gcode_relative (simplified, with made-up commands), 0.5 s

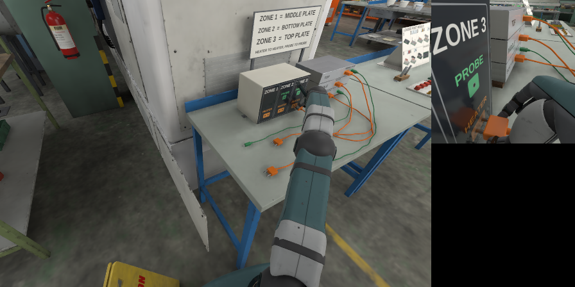R 747 -495 45, 59 15 -79, 20 -98 -4, 14, tips 13 28 124, 15 67 125, 7 45 63. Base. Head -15 42. Camera 20 150 575, 72 -19 -67, -26 -97 0

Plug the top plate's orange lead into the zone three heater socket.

G91 G1 X11.1 Y2.8 Z0.2 A-0.1 B-0.3 C0.5 S0.1
M100 (index) 0.6 -1.1 -1.0
M100 (middle) 0.0 0.0 -1.2
